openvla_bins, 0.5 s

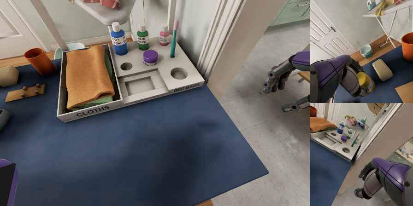R 264 -13 288, 0 56 83, -22 -81 54, 34, tips 15 22 124, 21 71 126, 4 71 125, -12 72 122. L -563 -77 405, 0 56 83, 44 74 -50, 39, tips 15 -17 125, 24 -72 125, 6 -72 125, -10 -40 66. Base. Head 8 56. Camera 354, 0 -56 -83

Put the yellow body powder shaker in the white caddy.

128 128 128 128 128 128 90 128 128 128 128 128 128 128 128 128 128 128 128 128 128 128 128 128 128 51 128 117 126 127 133 127 128 133 127 128 128 127 128 128 128 128 128
